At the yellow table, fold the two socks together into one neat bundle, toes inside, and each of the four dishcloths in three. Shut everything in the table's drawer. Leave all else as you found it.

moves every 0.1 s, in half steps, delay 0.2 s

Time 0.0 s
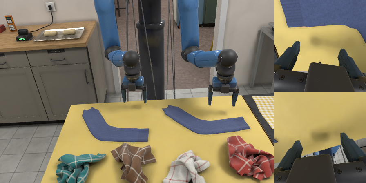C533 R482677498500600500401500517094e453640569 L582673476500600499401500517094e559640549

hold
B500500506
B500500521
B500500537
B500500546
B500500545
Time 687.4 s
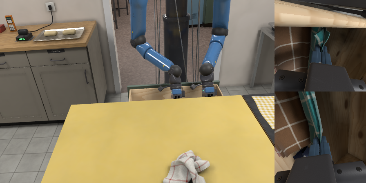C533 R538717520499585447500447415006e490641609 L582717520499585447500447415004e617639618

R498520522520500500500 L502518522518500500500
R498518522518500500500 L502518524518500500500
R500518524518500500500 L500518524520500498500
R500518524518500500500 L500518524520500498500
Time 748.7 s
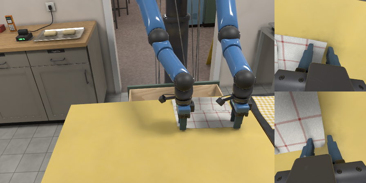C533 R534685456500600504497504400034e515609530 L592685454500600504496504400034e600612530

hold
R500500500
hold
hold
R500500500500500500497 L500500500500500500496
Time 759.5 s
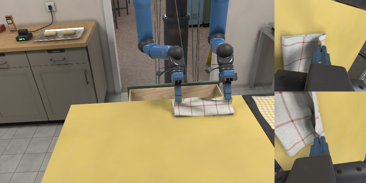C533 R535674488498577437498437423003e500642596 L592674487498578437498437422002e607642601

R500524528480500500500 L500524530480500500500
R498524528482500500500 L500524528482500500500
R500518522486500500500 L500518522486500500500
R500514516492500500500 L500512516490500500500
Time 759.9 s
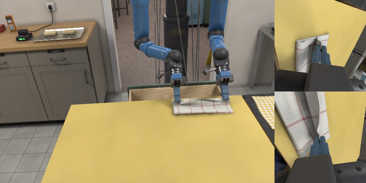C533 R535679494498568427498427432003e495641604 L592679492498569428498427431002e609640612

hold
hold
L500500500
hold
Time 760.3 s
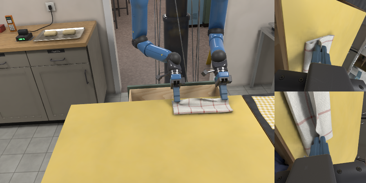C533 R535681497498564424498424436003e492641608 L592681495498564423498423436002e611639618

hold
R500504500 L500504500
R500508500 L500508500
R500510500 L500510500
R500512502 L500510502
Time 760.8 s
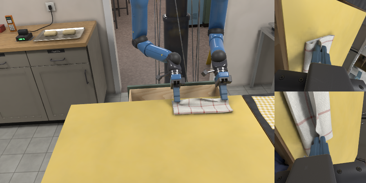C533 R535682497498565424498424435003e492641608 L592682495498564424498424436002e611639618

R500508506 L500506506
R498502510 L498502512
R496500518 L498502520
R496500524 L496502526
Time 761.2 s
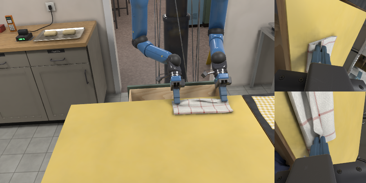C533 R535684497498565424498424435003e492641609 L592683496498564424498423436002e611639618

R496500528498498502500 L496502530500498500500
R496500526 L498502530
R496500524500498500500 L498500528
R496500522 L498500526
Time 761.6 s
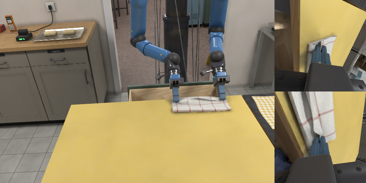C533 R534684503498564423499423436003e488640613 L592684502498564423498423436002e614637624

R496500522 L498502524500498500500
R498500522 L498502524
R498500518 L498500520
R498500510 L498500514
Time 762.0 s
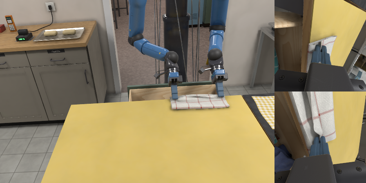C533 R533684508499564423500423436003e484639616 L591684507499564423499423436002e616636628

R500500504
hold
L500502500
hold
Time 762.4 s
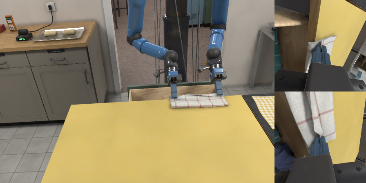C533 R533684510499564423499423436003e483638617 L591683510499564423499423436002e617635630

R500500500500498500510 L500500500500500500510
R500498498500498500505 L500500498502500500505
R500498496500500500511 L500498496500500500512
R500494494 L500494494
R500492494498500500517 L500492494500500500519
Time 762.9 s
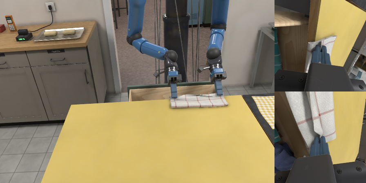C533 R533684510500564423500423436003e483638617 L591684510499564424499424436002e617635629

R500490496 L500490496498500502500
R500488498498500500524 L500488498496500502524
R500486504496500500500 L500486504
R500484510496500500505 L498486510498500500506
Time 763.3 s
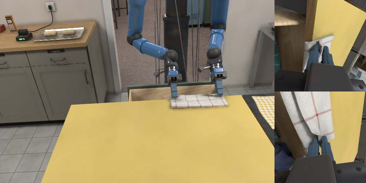C533 R533682509500563423500423437025e484639617 L591681508498563422499422437026e617635629

R504478518494500500500 L494478518494500500500
R506476528492500500505 L492474526490500500505
R506476534490500500500 L490478532490500500500
R506484534490500500507 L488484532490500500506
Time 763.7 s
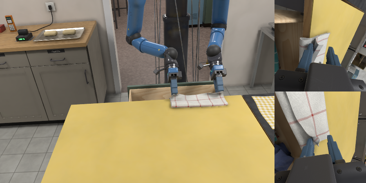C533 R533678512499560420500420440039e480637618 L590677511498561421499420439039e621633633

R508494528492500500500 L486492528492500500500
R510504524492500500507 L484502524492500500507
R512512522492500500500 L482514522492500500500
R512518520494500500503 L480518520492500500503
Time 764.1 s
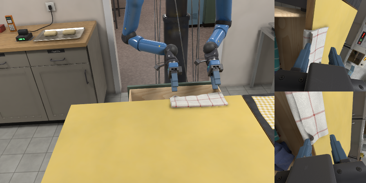C533 R535675518499555417500417445046e474636619 L588675518498556417499417444046e628631635

R510518514494500500500 L482518516494500500500
R506514510 L486514510496500500500
L492506504
L498502502
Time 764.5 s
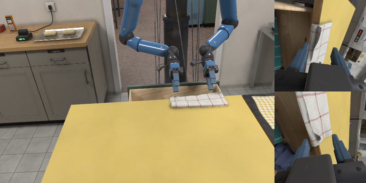C533 R538679522499550413500413450056e471636615 L583678522498551414499414449056e637630630

R500500500
hold
R502500500500500500503 L500500498500500500503
R502506496 L500504494
R500510490500500500507 L500510490500500500507
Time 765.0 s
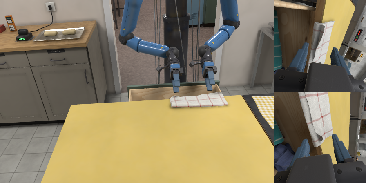C533 R538679523499550413500413450056e471636615 L583679522498550413499413450056e637630629

R498514486 L500514486
R500518482500500500505 L500518484500500500505
R500518482 L500518482
R500516482500500500497 L500516482500500500497
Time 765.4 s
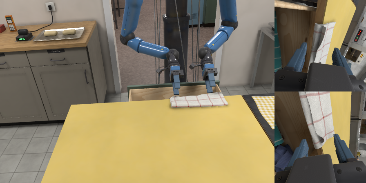C533 R538682520499550413500413450068e473636615 L583681520499550413499413450067e635631629

R500514480 L498514480
R500512478500500500494 L500514480500500500494
R500512480 L500512480
R500510486500500500493 L500510484500500500493
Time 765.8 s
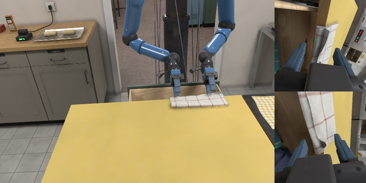C533 R538685516499550413500413450062e477637615 L583685516498550413499413450062e630633628

R500510492 L500510492
R500510498500500500492 L500510500502500500493
R500510502 L500508502
R500508504500500500497 L500508502500500500496
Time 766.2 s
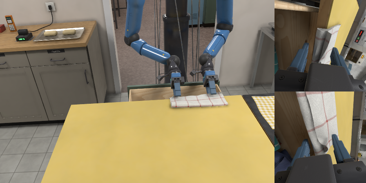C533 R538688513499550413500413450047e479638615 L583688513498550414499414450048e626634627

R500506502 L500508502
R500504502
R500502500 L500502500
hold
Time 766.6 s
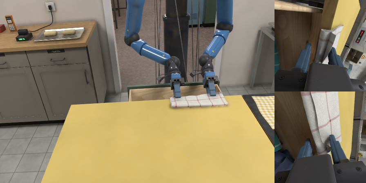C533 R538690514499550413500413450044e479638614 L583690513499550414500414450044e626634626

R500500500
hold
R500500500500500500496 L500498500500500500497
R500496500 L500496500
R500494500500500500490 L500494502500500500490
R500492500 L500492502
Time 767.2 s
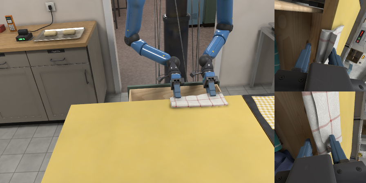C533 R538690514499550413500413450044e479638614 L583690513498550414500414450044e626634626

R500490500500500500490 L500490500500500500491
R500490500500500500490 L500490498500500500494
R500490500500500500497 L500490498500500500496
R500490500 L500490500500500500497
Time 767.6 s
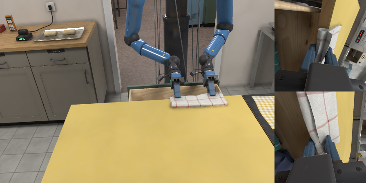C533 R538688514499550413500413450024e479638615 L583688513498550414500414450025e627634627

R500490498500500500490 L500492500500500500489
R500492498 L500492498
R500492498500500500490 L500492498500500500489
R500492498500500500494 L500492498
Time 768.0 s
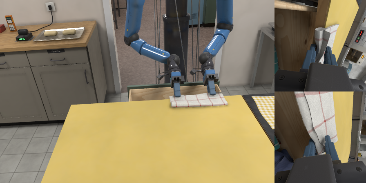C533 R538686513499550413500413450024e479638615 L583686513498550414499414450021e627634627

R500492496500500500493 L500494498500500500490
R500494496 L500494496500500500495
R500494496 L500494496500500500495
R500496496 L500496498500500500495
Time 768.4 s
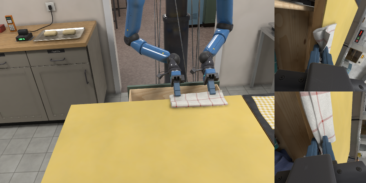C533 R538684513499550414500414450014e479638615 L583684513498550414499414450010e627634627

R500498496500500500495 L500498498
hold
hold
hold
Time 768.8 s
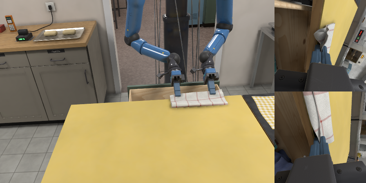C533 R538684512499550413500413450004e480638615 L583684512498550414499414450004e626634627

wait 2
R500482500502500500500 L500482502
R500464502504500500500 L500464502504500500500
R500452508508500500500 L500452506508500500500
R500448514510500500500 L500448512512500498500
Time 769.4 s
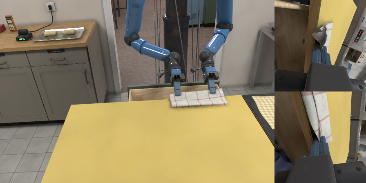C533 R538680512499551414500414449004e479638616 L583680512498551414499414449003e627634628

R500452518514500500500 L500452516514498498500
R500462522516500500500 L500462520516498500500
R500476524516500500500 L500476524516500500500
R500488528518502500500 L500486528518502500500
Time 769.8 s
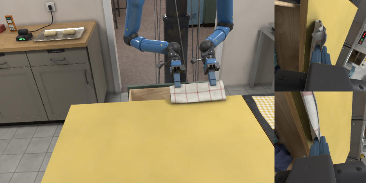C533 R538670515500558419500419442004e478638616 L583670515499559419499419441003e628633629

R500496540524502500500 L500496540524500500500
R500502550528500500500 L500502548526500500500
R500508542524500500500 L500506540524500500500
R500514524518500500500 L500512526518498500500
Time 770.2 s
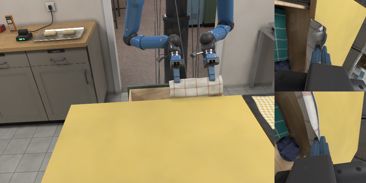C533 R538668525499573431500431427004e477637616 L583668524499573431499431427003e629632630

R500526512514500500500 L500524512514500500500
R500538506512500500500 L500538506512500500500
R500548504510500500500 L500550504510500500500
R500554504508500500500 L500554504508500500500
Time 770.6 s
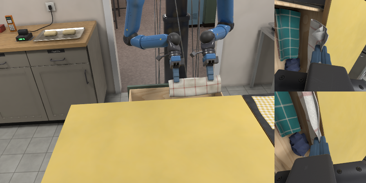C533 R538673528499579439500439421004e478638616 L583672528499580439499439420003e629633629

R500554504506500500500 L500554504506500500500
R500550500504500500500 L500552502504500500500
R500546494 L500548494500500500500
R500542486498500500500 L500542486
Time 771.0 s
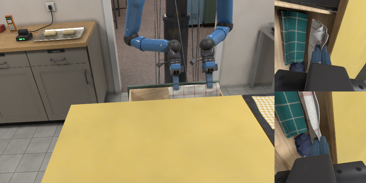C533 R538684529499582443500443418004e479638616 L583684529499583444499444417003e627633629

R500540478494500500500 L500538478494500500500
R498538472492500500500 L500536472490500500500
R500536470490500500500 L500536470490500500500
R500534470488500500500 L500534470490500500500
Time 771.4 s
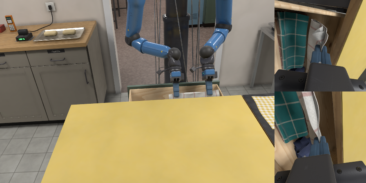C533 R538694525499581441500441419004e481638615 L583694525499581441499441419003e625635627

R500532468486500498500 L500532468486500500500
R500528468484500498500 L500530468484500500500
R500522474486500500500 L500522474486500500500
R500514482492498500500 L500514482490500500500
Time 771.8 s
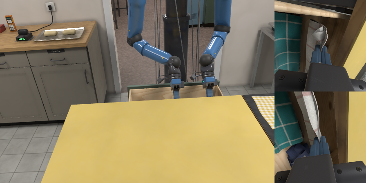C533 R538702518500575434499434425004e484639613 L583702518499575434499434425003e622636624

R500506492496498500500 L500506492
L500502498
L500500500
hold
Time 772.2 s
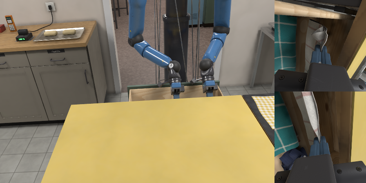C533 R538704515500571429500429429004e485640612 L583704514499571429499429429003e620637622

R500500500
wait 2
R500506500 L500506500
R498516500500502500500 L498516500
R498522500504502500500 L496522500504500500500
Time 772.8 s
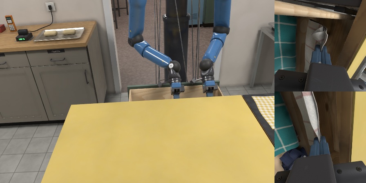C533 R538705515500571430500430429004e485640612 L583704514499571430499430429003e620637622

R498526500508500500500 L496526502508500500500
R498526502510500500500 L498526504510500500500
R500524508512500500500 L498524508512500502500
R500522516516500500500 L498520514516500502500
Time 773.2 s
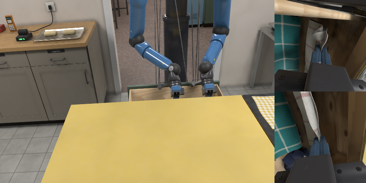C533 R537710515500574432499432426004e487640611 L582710515499574432499432426003e619638620

R498520522520500500500 L500520522522500500500
R500518524522500500500 L500520526522500500500
R500518524522500500500 L500518526522500500500
R500518524522500500500 L500518524520500500500
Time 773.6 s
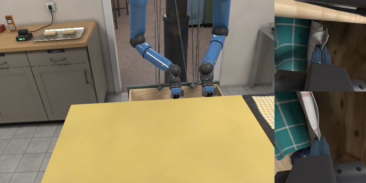C533 R537715518500582442499442418004e488640610 L582715518499582443499443418003e617638618

R500518524520500500500 L500518522520500500500
R500520522518500500500 L500518522520500500500
R500520522518500500500 L500518522518500500500
R500518524520500500500 L502518524518500500500
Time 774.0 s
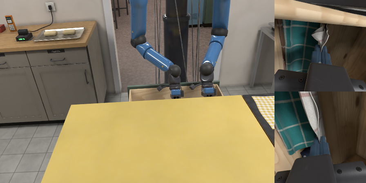C533 R537720524500590457499457410004e490641609 L582719524499591458499458409003e616639616

R500516524520498500500 L500518524520500500500
R500516524520500500500 L500516524520500500500
R500518524520500500500 L500516524518500500500
R500518524518500500500 L500518524518500500500
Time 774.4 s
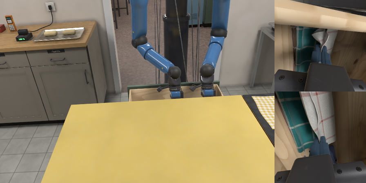C533 R537723530500596471499471404004e492641607 L582723529499596471499471404004e614640614

R500516522516500500500 L500516522518500500490
R500512518512500500500 L500512518514500500500
R500508512508500500500 L500508512508500500500
L500504506
